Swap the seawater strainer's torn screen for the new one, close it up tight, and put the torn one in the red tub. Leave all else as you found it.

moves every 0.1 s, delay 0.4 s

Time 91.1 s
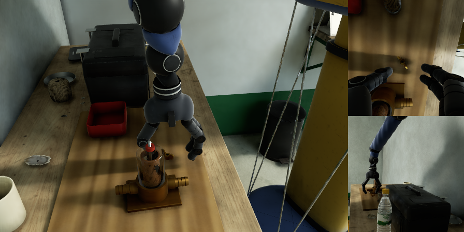C534 R497622388504600506599495516070t500455677i515547678m485547678e461472466

R495452487500500500500e503468501
R490464474499500501500
R484480461498500502500
R482494456498500502500
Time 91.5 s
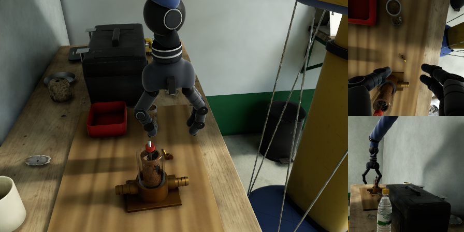C534 R497599388504600505599496516073t500451677i515547678m485547678e461458470

R482499457497500502500
R486501467
R492503480498500502500
R498504491
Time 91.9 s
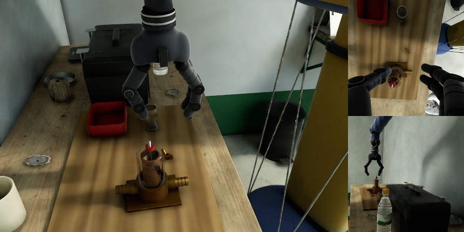C534 R492584378502600503599497516073t500451677i515547678m485547678e463448466

hold
hold
hold
hold
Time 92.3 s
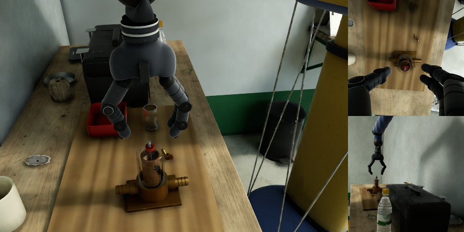C534 R486584364501600501599499516073t500451677i515547678m485547678e465450458

R501504499
R501510499e500507497
R501518500e500511496
R501525500
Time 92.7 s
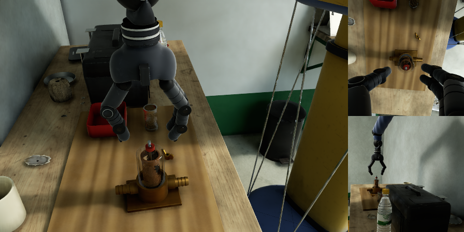C534 R486585363500600500599500516073t500451677i515547678m485547678e465450458

R502528500
R502527500
R501520500
R502513500
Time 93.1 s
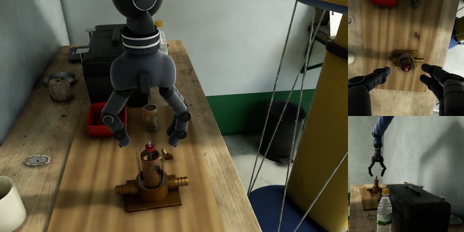C534 R485590363500600500599500516073t500451677i515547678m485547678e466453456

R502505499
hold
hold
hold
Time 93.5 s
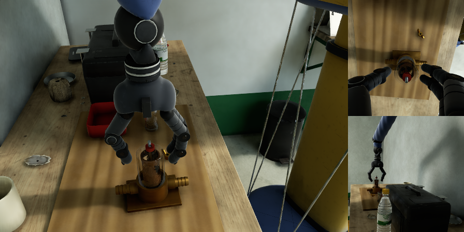C534 R485600363500600500599500516073t500451677i515547678m485547678e466461454

Rt500505500i500495500m500495500
hold
Rt500505500i500495500m500495500
Rt500505500i500495500m500495500
Rt500505500i500495500m500495500
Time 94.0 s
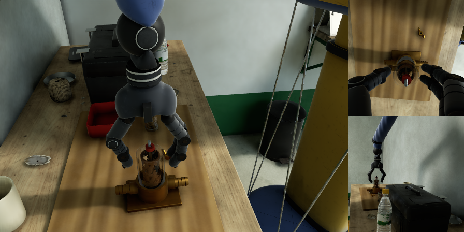C534 R486603363500600500599500516073t500451677i515547678m485547678e466462454

Rt500505500i500495500m500495500
Rt500505500i500495500m500495500
Rt500505500i500495500m500495500
Rt500501500i500495500m500495500
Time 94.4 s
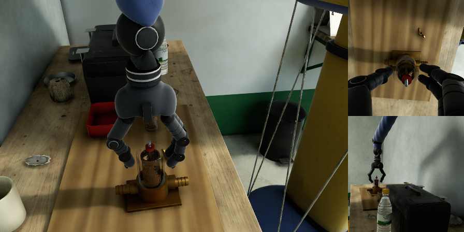C534 R486603363500600500599500516063t500457677i515542678m485542678e466462454

Rt500504499i500498500m500498500
Rt500510498i500494499m500494499
Rt500516496i500491498m500491498
Rt500516495i500489497m500489497
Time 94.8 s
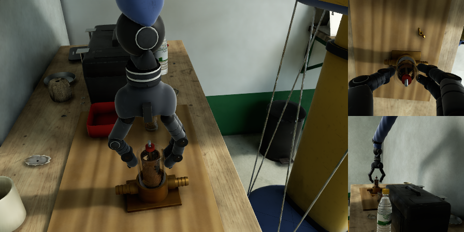C534 R486603363500600500599500516053t500462677i515537678m485537678e466462454

Rt500516496i500487497m500487497
hold
hold
hold
R501494500
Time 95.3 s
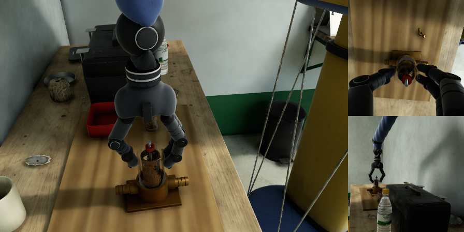C534 R486603363500600500599500516050t500463676i515536678m485536678e466462454

R501489500
R502485500
R502483500
R501476500e501483501
R501468499
R501458499
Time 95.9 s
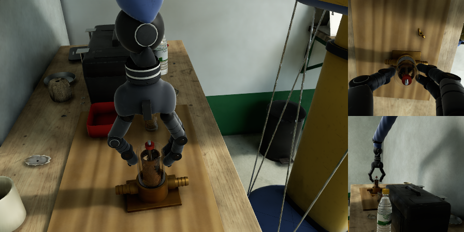C534 R485601363500600500599500516050t500463676i515536678m485536678e465461455

R503452498
R507453489
R512461477
R519480463e515492466
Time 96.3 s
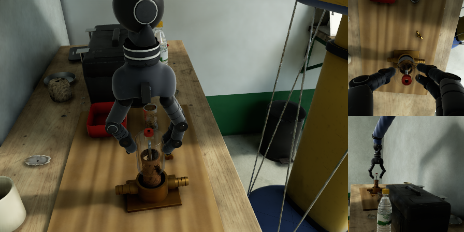C534 R485591363500600500599500516050t500463676i515536678m485536678e466453456

R523498455e519503455
R525513454e519515454
R523523459e518522458
R516535471
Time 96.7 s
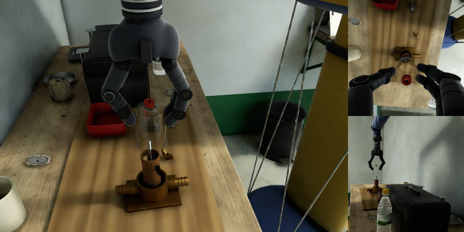C534 R488573359500600499599500516050t500463676i515536678m485536678e467443455

R510545483
R505550494
R502551499
R501546501e502533494
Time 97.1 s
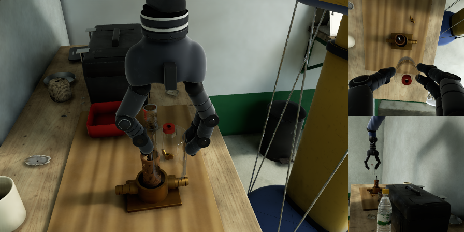C534 R497577340500600501599500516050t500463676i515536678m485536678e476447437

R501538501e503526494
R502525501
R501514501
R501507501
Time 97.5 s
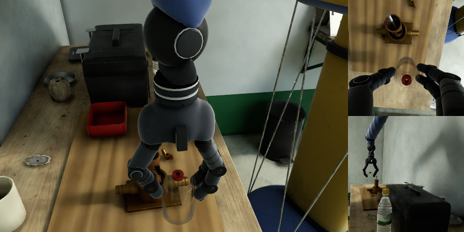C534 R500598335501600501599499516050t500463676i515536678m485536678e479462429

R501501500
hold
hold
hold
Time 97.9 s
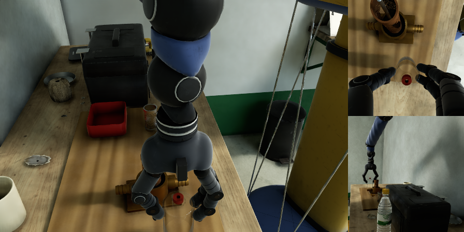C534 R500610336500600500599500516050t500463676i515536678m485536678e480470428

R501502500
R501505500500500499500
R501506500
R501506499
R501504500
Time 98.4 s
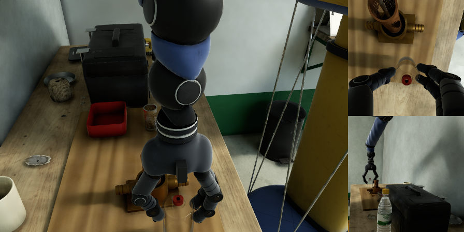C534 R500611336500600500599500516050t500463676i515536678m485536678e480470428

R502502500
hold
hold
hold
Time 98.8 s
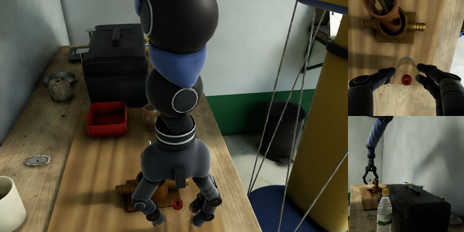C534 R500614335501600500599499516050t500463676i515536678m485536678e480472428

Rt500512497i500491498m500491498
Rt500504499i500497499m500497499
Rt500499500i500501500m500501500
Rt500498500i500502500m500502500
Rt500497500i500503500m500503500
R501500500t500496500i500504500m500504500
Rt500489500i500510500m500511500
Rt500491500m500509500
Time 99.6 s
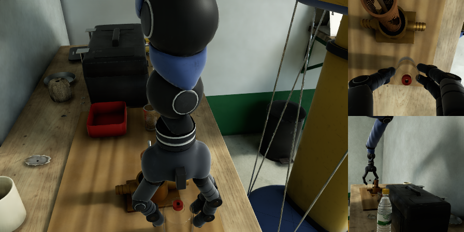C534 R500614336501600500599499516053t500462676i515537678m485537678e480473428

hold
hold
R501498500i500501500
R501494499
R501488499
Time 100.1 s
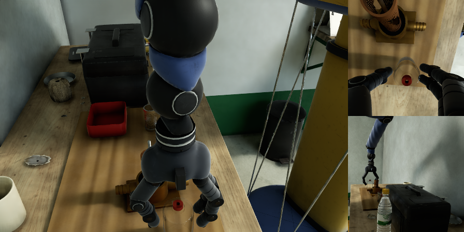C534 R500614336501600500599499516070t500453676i515545678m485545678e480473428

R502476500
R501465500501500500500
R501453500e498468503
R500448501
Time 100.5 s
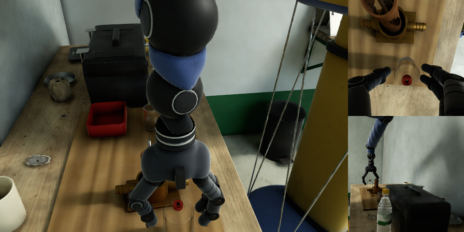C534 R500614336501600500599499516074t500451676i515548678m485547678e480473428

R495450511
R490462524
R482477536500500500500
R478491544e481488541
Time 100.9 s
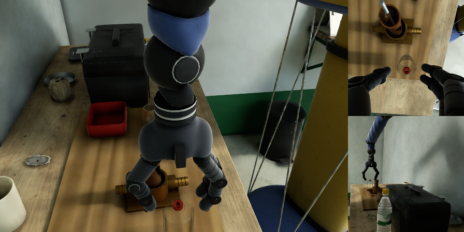C534 R500600336501600500599499516074t500451676i515548678m485547678e479463430

R477499546
R480499541
R488501527
R495504514
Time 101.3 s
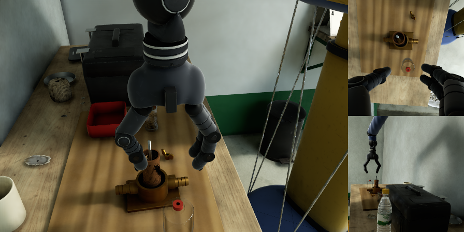C534 R495584344500600500599500516074t500451676i515548678m485547678e473451441

R499504505
hold
R502499500500500501500
R502499500
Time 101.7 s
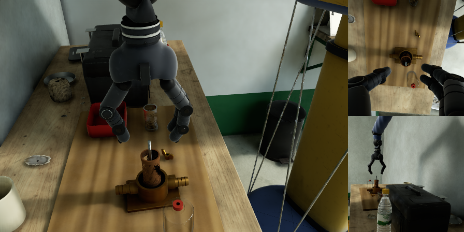C534 R486584361501600499599500516074t500451676i515548678m485547678e466449456

hold
hold
hold
R501504500t500505500i500495500m500495500
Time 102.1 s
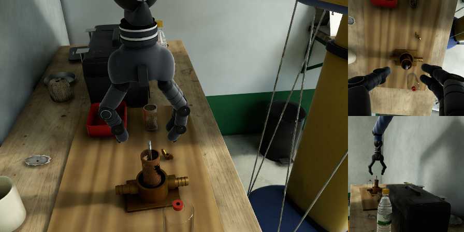C534 R485585362500600500599500516074t500451676i515548678m485547678e466450457

R501511500
R502520500t500505500i500495500m500495500
R502527500t500503500
R502530500t500510499i500493499m500493499e501521492
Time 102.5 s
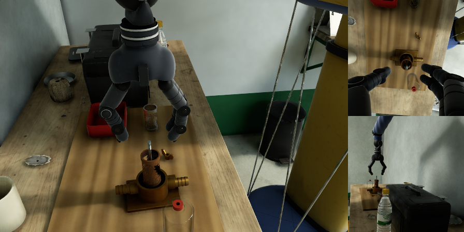C534 R485585363500600500599500516074t500451676i515548678m485547678e466450457

R501529499t500503500i500498500m500498500
R501522499t500499500
R503515500i500502501m500502501
R502505500
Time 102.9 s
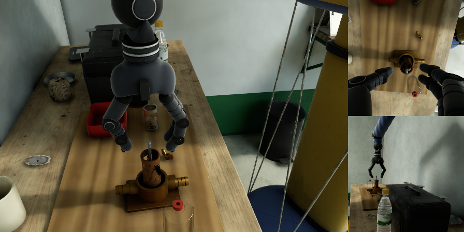C534 R485593363500600500599500516064t500456676i515543678m485543678e465456456

Ri500501500m500501500
hold
hold
Rt500504500i500496500m500496500
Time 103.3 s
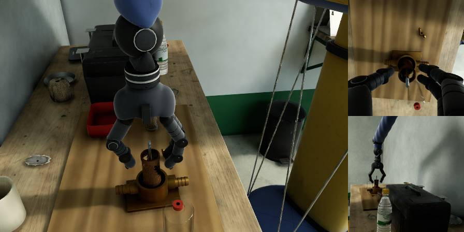C534 R485604363500600500599500516060t500458676i515540678m485540678e466462454

Rt500505500i500495500m500495500
Ri500495500m500495500
Rt500505500i500495500m500495500
Rt500505500i500495500m500495500
Ri500495500m500495500
